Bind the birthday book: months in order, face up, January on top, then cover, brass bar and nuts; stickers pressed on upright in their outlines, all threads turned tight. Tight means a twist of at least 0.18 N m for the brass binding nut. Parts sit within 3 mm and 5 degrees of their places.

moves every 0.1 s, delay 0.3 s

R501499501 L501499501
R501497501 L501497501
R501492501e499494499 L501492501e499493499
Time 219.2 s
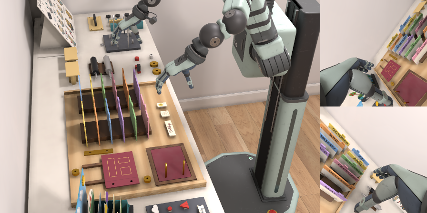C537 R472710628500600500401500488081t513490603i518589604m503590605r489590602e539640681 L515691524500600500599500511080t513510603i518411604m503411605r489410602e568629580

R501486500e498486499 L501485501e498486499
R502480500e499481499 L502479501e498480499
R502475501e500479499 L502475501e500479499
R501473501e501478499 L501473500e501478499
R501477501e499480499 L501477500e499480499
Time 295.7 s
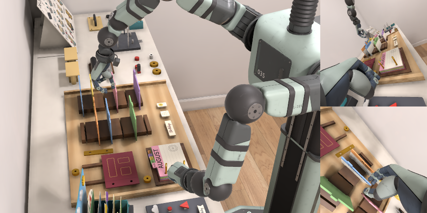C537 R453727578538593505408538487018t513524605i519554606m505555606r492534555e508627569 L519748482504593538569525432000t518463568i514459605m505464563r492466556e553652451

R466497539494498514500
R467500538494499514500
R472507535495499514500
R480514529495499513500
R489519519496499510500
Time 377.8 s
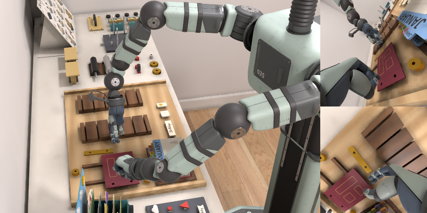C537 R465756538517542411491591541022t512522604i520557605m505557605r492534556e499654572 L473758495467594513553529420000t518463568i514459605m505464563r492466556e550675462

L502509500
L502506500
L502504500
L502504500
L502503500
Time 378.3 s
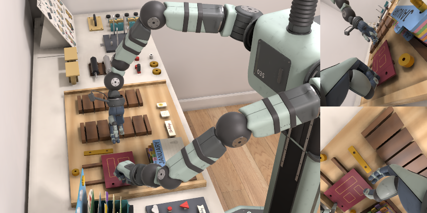C537 R465756538517542411491591541022t512522604i520557605m505557605r492534556e499654572 L474765495467594513552529420000t518463568i514459605m505464563r492466556e552683463

hold
hold
hold
R500501490499499499500
R500503482498498499500 Li500499500
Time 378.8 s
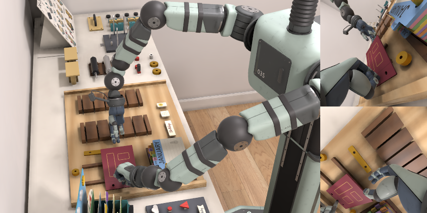C537 R465756538517542411491591541022t512522604i520557605m505557605r492534556e499654572 L474766495467593513552530420000t518463568i514460605m505464563r492466556e552685463

R501504480498498499500
R502504482
R503504484499500500500 L503501500
R504504487
R504503492
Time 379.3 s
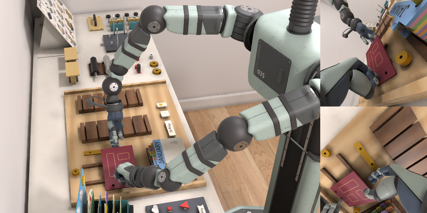C537 R465758531520540410492592539022t512522604i520557605m505557605r492534556e499658569 L473766495467593513552530420000t518463568i515461604m505464563r492466556e552685463

hold
Li500498501
Rt500502500i500498500m500499500
Rt500505500i500494500m500495500
hold
Rt500505500i500494500m500495500 Li499498500
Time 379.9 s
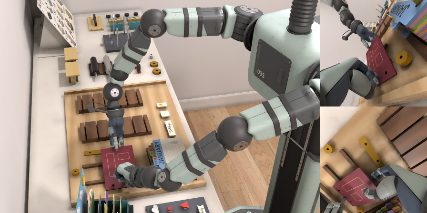C537 R466760527520539410492592538022t512522604i520557606m505556605r492534556e499659567 L473766495467593513552530420000t518463568i515460604m505464563r492466556e552685463

Rt500504500i500494500m500495500
Rt500504500i500494500m500495500
Rt500504500i500494500m500495500
Rt500504500i500494499m500495500
Rt500505500i500496499m500495500
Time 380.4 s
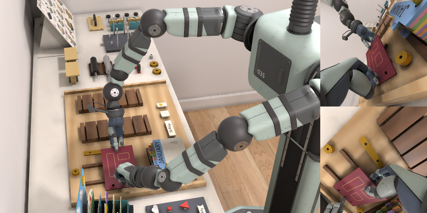C537 R466760527520539410492592538007t513529604i520548606m505549605r492534556e499659567 L473766495467593513552530420000t518463568i515461604m505464563r492466556e552685463

Rt500501500m500499500
Rt501505498i499496499m500499499r500500499
Rt501510496i498494498m500497497r500500497
hold
Ri498493498m499496498
Rr500500498
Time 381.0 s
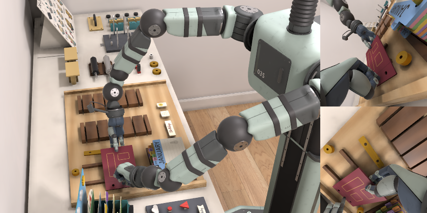C537 R466760527520539410492592538000t513532604i520545606m506545605r492534554e499659567 L473766495467593513552530420000t518463568i515461604m505464563r492466556e552685463

Rr500500498 Li499497501
Rr500500498
Li499496501
Rr500500498 Li499496501
R501499499
Li499495501
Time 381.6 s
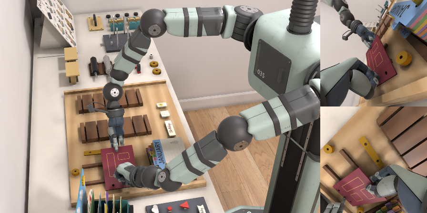C537 R466760527520539410492592538000t513532604i520544606m505545605r492534551e499659567 L474766495467593513552530420000t518463568i514460604m505464563r492466556e552685463

R501499499t501510497r500501498
Li499494501
hold
R501499499 Li499493501
Rr500501499 L503496498
L505487493i499492501
L508478487i499497501
L514473481i500501500
R502494500 L522473478501500499500i500503499
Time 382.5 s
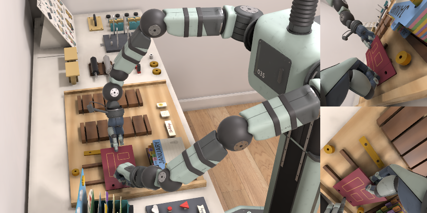C537 R466760527520539410492592538000t512532604i520544606m505545605r492535547e499659567 L474765494467594513553529420000t518463568i514458605m505464563r492466556e551681462

R502488500 L529476480503500496500
R502483500498500500500 L535481484505499493500
R501482500494500499500 L540487489507498489500
R501482501489499498500 L542492493508498487500
R501482501485499497500 L543494495509499486500
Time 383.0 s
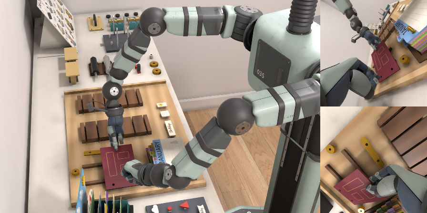C537 R466756527520538410492593537000t512531605i520543606m505545605r492536547e499656568 L487752484472595516555530422000t518463568i514460605m505464563r492466556e551660454

R501483501483499496500 L542495496509499486500
R502483500482499497500 L541495496508498487500
R507483501483500497500 L537495495508498488500
R516484504484500497500 L531497496507499490500
R526489506488499498500m500497499r500501500 L520498497504500494500
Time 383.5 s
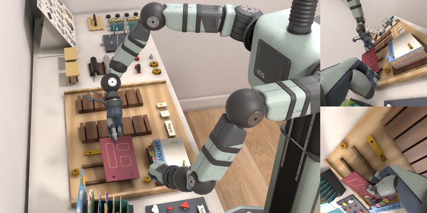C537 R466746527523511403497599511000t512531605i520542606m505545605r492536547e500661581 L510748482495595531565527429000t518463568i514460605m505464563r492466556e554652447

R533495507 L510498499
R537500508 L503499500
R539502508e500488499 L501500499500500500500
R539503508500500500500e500491497
R539503508
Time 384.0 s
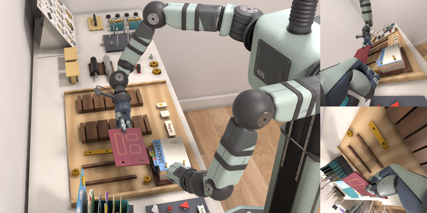C537 R477741530523494403500600494000t512531605i520542606m505545605r492536547e501659589 L519747481504593537568525431000t518463568i514460605m505464563r492466556e556650444

R538502509 L501499500
R538502509
R536502508
R532502507
R523501505
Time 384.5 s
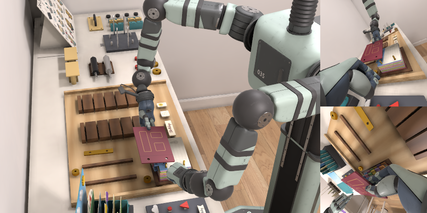C537 R500743535523494403500600494000t512531605i520542606m505545605r492537547e501655589 L519747481504593537568525431000t518463568i514460605m505464563r492466556e556650444

R511500502
hold
hold
R501501500502501494500
R501504500504503489500
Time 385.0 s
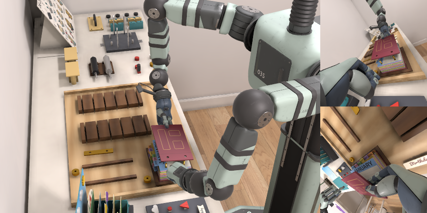C537 R509743538523494403500600494000t512531605i520542606m505545605r492537547e501655590 L519747481504593537568525431000t518463568i514460605m505464563r492466556e556651444

R501506500504504490500
R502507500503502493500
R501507500502501496500
R501507500
R501504499503500501500
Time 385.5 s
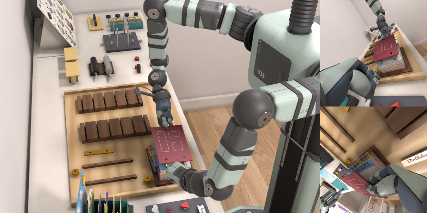C537 R509746538518496402514599499000t512531605i520542606m505545605r492537547e501656589 L519747481504593537568525431000t518463568i514460605m505464563r492466556e556651444

R502501499506500502500
R502499498
hold
hold
Rt503512496m500497499
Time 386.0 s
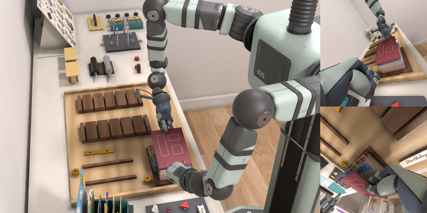C537 R509749537518502402514599505000t512531605i520542606m505545605r492537547e501655587 L519747481504593537568525431000t518463568i514460605m505464563r492466556e556650444

Rt502509497i499497498m500498499
R501499500t501503499i500499500m500499500
Rt500499500i500501500m500501500
hold
Ri500502501
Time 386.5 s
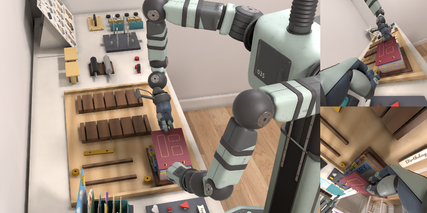C537 R509749537518502402514599505000t512531605i520542606m505545605r492537547e501655587 L519747481504593537568525431000t518463568i514460605m505464563r492466556e556651444

Rt500500499i500503501m500502500
Rt500498500i501508502m500504500
Rt501494499i500510500m500506500r500499502
Rt501496500i500511500r500498505
Rt501499500i500505498r500498505
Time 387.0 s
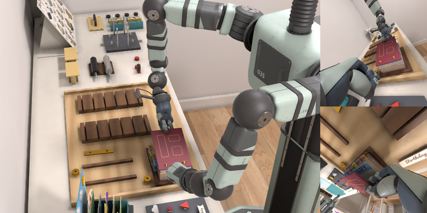C537 R509749537518502402514599505005t512529605i520545607m505547605r492537547e501655587 L519747481504593537568525431000t518463568i514460605m505464563r492466556e556651444

Rr500498506
Ri500499499m500501500
R501499501501500500500t500501500i500499500r500500503
R500499507506500501500
R498498514511500503500r500500501
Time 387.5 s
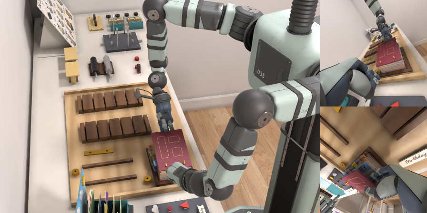C537 R509749537518502402514599505015t512526605i520553605m505552605r492534553e501655587 L519747481504593537568525431000t518463568i514460605m505464563r492466556e556651444

R495496516514500503500e501475483
R491493512515499503500e502474477
R486490505516498504500e504472470
R483488499516498504500m500499500
R481487496517499504500
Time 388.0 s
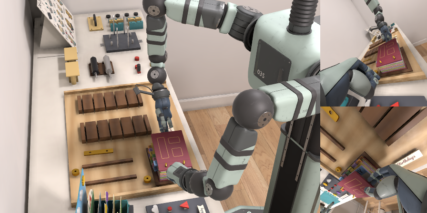C537 R507748543518519403511597521014t512526605i520552605m505553605r492534555e501645580 L519747481504593537568525431000t518463568i514460605m505464563r492466556e556650444

R481487496517499505500
R482487496516498505500
R482487495516498504500
R482488495516499504500
R484489495514499504500
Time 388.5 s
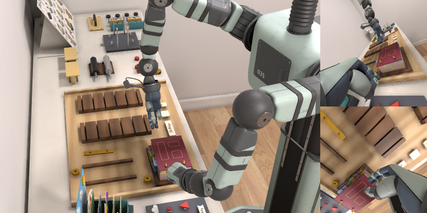C537 R497743543517549415502586550014t512526605i520552605m505553605r492534555e507630562 L519748481504593537568525431000t518463568i514460605m505464563r492466556e556650444

R491493497508499502500
hold
hold
hold
hold
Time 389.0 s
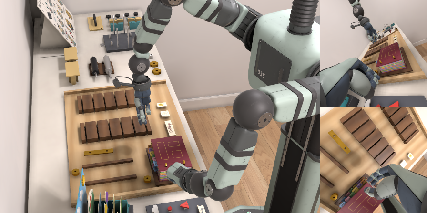C537 R489739542516568428496573568014t512526605i520552605m505552605r492534555e513624550 L519747480504593537568525431000t518463568i514460605m505464563r492466556e556650444

hold
hold
R501500500
hold
hold
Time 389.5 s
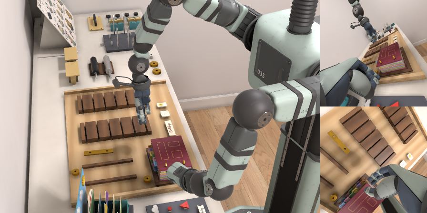C537 R489739542516568428496573568014t512526605i520552605m505552605r492534555e513624550 L519747481504593537568525431000t518463568i514460605m505464563r492466556e556650444

hold
Rt500499500i500502500m500499500
Rt500492501i499511502m500493495
Rt500479502i497524502m499485480
Rt500469500i494530500m500484465
Rt500470497i495526496m500492466
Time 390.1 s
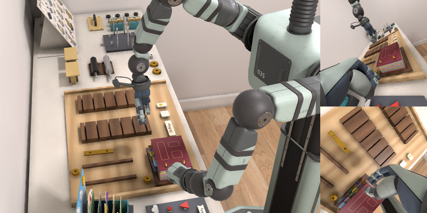C537 R489739542516568428496573568015t512525605i520555606m505551604r492534555e513625550 L519747481504593537568525431000t518463568i514460605m505464563r492466556e556650444

Ri495515496m501499476
hold
hold
Rt500499500
hold
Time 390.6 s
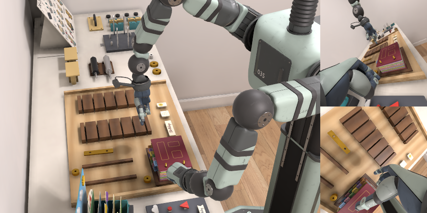C537 R489739542516568428496573568060t512490603i513588604m505537563r492534555e513625550 L519747481504593537568525431000t518463568i514460605m505464563r492466556e556650444

hold
R491500498506499502500t500508501i500492500
R479501496513499503500t500511498i500488496
R473501493516499504500t500511496i500487492
R471501492517498505500t500510491i500489488
R470500493517498505500t500509489i500490491
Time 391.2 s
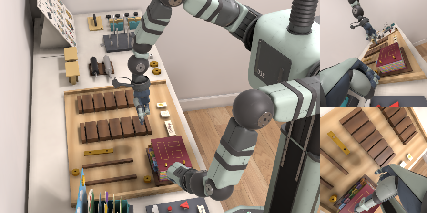C537 R484740542515574435494567574050t512496604i513581604m505537563r492534555e514626546 L519747481504593537568525431000t518463568i514460605m505464563r492466556e556650444

R470501494517499505500t501510491i501490495
R469501494518499505500t501510494i501491498
R470502493518498505500t501510497i500497499
R470503492518498505500i500497500
R471505493517498505500t500503500
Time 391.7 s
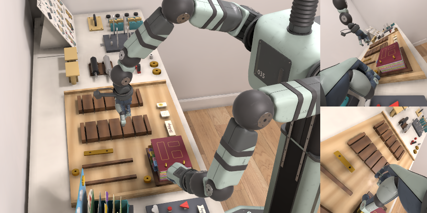C537 R467741539509592463487538592026t513511592i513564592m505537563r492534555e517635532 L519747481504593537568525431000t518463568i514460605m505464563r492466556e556650444

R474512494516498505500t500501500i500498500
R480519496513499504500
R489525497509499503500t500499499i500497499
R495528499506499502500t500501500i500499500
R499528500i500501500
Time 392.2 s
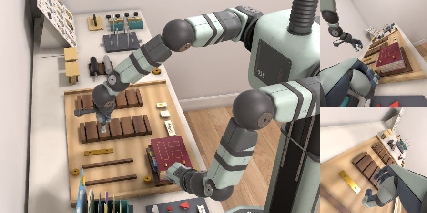C537 R451747536502600493482507598018t514518591i514561592m505537563r492534555e516656525 L519747480504593537568525431000t518463568i514460605m505464563r492466556e556650444

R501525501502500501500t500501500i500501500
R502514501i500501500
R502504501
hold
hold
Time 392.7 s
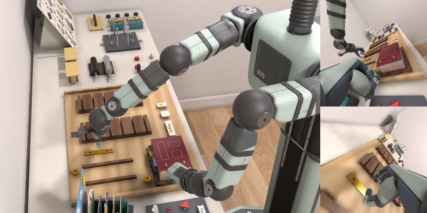C537 R450761536501600500481500598017t513519590i514561591m505537563r492534555e515672527 L519747481504593537568525431000t518463568i514460605m505464563r492466556e556650444

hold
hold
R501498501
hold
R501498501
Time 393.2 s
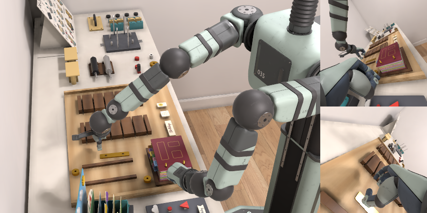C537 R450761536500600500481500598018t513518590i514561591m505537563r492534555e515671527 L519747480504593537568525431000t518463568i514460605m505464563r492466556e556650444

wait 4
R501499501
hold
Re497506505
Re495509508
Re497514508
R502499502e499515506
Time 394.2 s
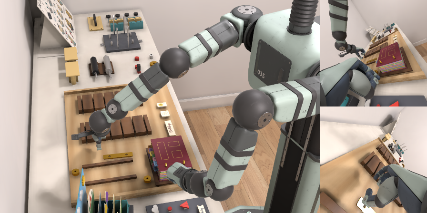C537 R449760535500600500481500598018t513518590i514561591m505537563r492534555e515672528 L519747480504593537568525431000t518463568i514460605m505464563r492466556e556650444

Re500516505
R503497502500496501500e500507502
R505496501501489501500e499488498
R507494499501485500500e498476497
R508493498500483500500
